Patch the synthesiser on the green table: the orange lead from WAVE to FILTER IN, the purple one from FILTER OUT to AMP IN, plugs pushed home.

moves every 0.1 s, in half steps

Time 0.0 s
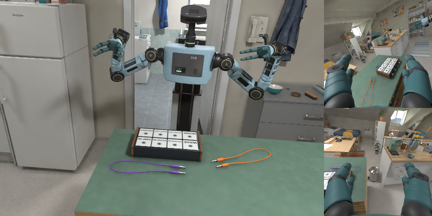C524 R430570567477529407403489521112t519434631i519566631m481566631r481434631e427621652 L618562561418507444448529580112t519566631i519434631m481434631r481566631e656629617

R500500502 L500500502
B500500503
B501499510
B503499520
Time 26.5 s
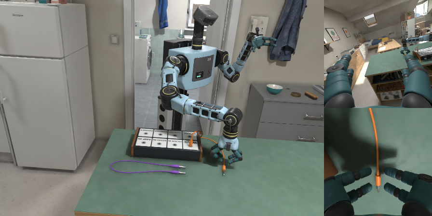C524 R575664471500600500597500475022t519481609i519519609m481519609r481481609e512607516 L662561639500507400404529502112t519566631i519434631m481434631r481566631e638629702

R498540501
R500536503
R498530504
hold
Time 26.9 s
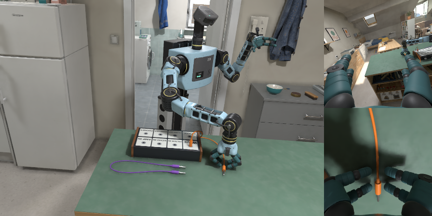C524 R575670471500600500597500475022t519481609i519519609m481519609r481481609e513610516 L662561639500507400404529502112t519566631i519434631m481434631r481566631e638629702

R498508501
hold
hold
hold
Rt500505500i500495500m500495500r500505500
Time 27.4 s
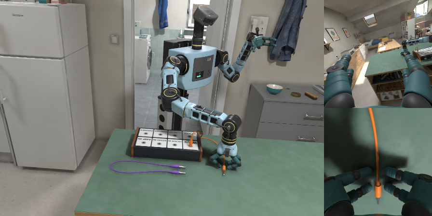C524 R575671471500600500597500475021t519481609i519519609m481519609r481481609e513610516 L662561639500507400404529502112t519566631i519434631m481434631r481566631e638629702

hold
Rt500505500i500495500m500495500r500505500
Rt500505500i500495500m500495500r500505500
Rt500505500i500495500m500495500r500505500
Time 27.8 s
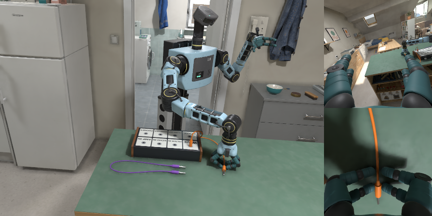C524 R575671471500600500597500475010t519487609i519514609m481514609r481486609e513610516 L662562639500507400404529502112t519566631i519434631m481434631r481566631e638629702

Rt500505500i500495500m500497500r500500501
Rt500505500i500495500m500501500r500499500
Rt500505500i500495500
Rt500505500i500495500
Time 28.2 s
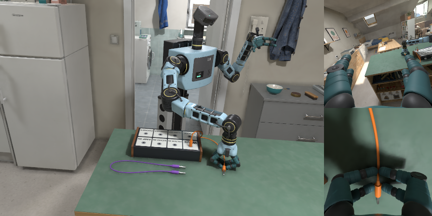C524 R575671471500600499597500475000t519493610i519509609m481514609r481486609e513610516 L662562639500507400404529502112t519566631i519434631m481434631r481566631e638629702

Rt500502500i500497500
Rt500505496i500492494m500491495r500508495
Rt500510491i500485487m500484489r500516489
Rt500513487i500481481m500480483r500520483
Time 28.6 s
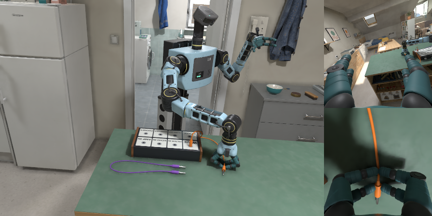C524 R575671471500600500597500475000t519495608i519507609m481512608r481488608e513610516 L662562639500507400404529502112t519566631i519434631m481434631r481566631e638630702

Rt500512489r500518485
R497492500i500483484m500482485
R498478501499500498500
R498454501494502495500
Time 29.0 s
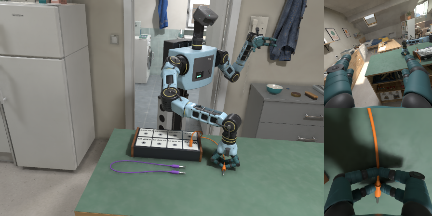C524 R575670471500600499597500475000t519495607i519506607m481511608r481489608e513610516 L662562639500507400404529502112t519566631i519434631m481434631r481566631e638629702

R500430503486506490500
R500408503478510486500e446466497
R501396504472512481500
R499392506467514477500
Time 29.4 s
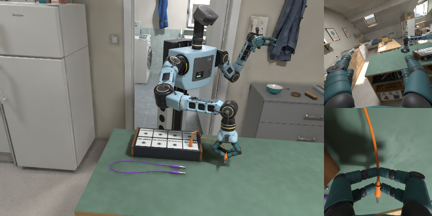C524 R575657471507599488595490471000t519495607i519506607m481511608r481489608e505605516 L662561639500507400404529502112t519566631i519434631m481434631r481566631e638629702

R496394505465514475500
R496400505468512476500
R495410503471512479500
R495424503476510483500
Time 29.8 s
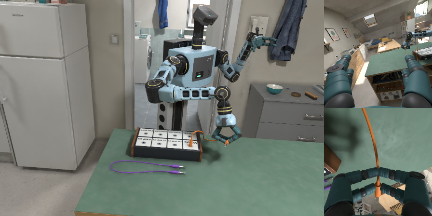C524 R575639471519592466590470468000t519495607i519506607m481511608r481489608e495600517 L662561639500507400404529502112t519566631i519434631m481434631r481566631e638629702

R495436503481508487500
R495454503486506490500
hold
hold
